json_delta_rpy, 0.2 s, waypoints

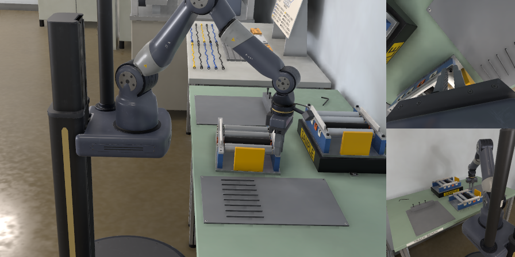R 506 -215 74, 0 0 -100, -41 -91 0, 16. Base. Camera 184 -1636 756, 4 92 -40, 100 -3 4

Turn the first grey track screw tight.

{"arm": {"position": {"x": -0.4, "y": 0.6, "z": -0.5}, "rotation": {"roll": 0.0, "pitch": 0.1, "yaw": 29.1}, "grip": 0.15}}
